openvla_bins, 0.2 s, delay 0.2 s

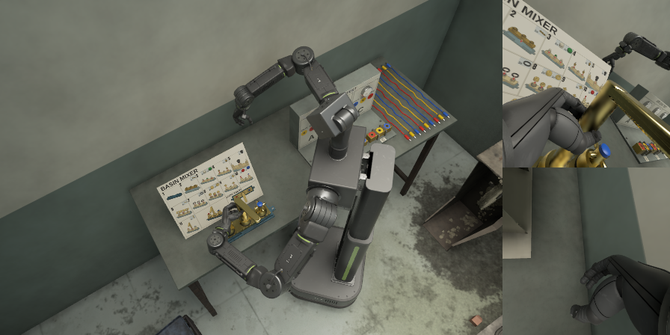R -22 -212 1858, 52 45 73, -82 3 57, 34, tips 13 16 104, 20 63 106, 6 63 105, -8 34 55, -18 33 50. L -42 171 1682, 85 -34 41, 52 69 -51, 18, tips 17 -24 103, 17 -53 105, 4 -56 105, -10 -57 102, -23 -52 92. Base. Camera 1692, -8 -52 -85

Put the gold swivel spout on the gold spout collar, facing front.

128 128 128 128 128 128 109 128 128 128 128 128 128 128 128 128 128 128 128 128 128 128 129 129 128 130 133 140 10 128 128 128 128 128 128 128 128 128 128 128 128 128 128 128 128 128 128
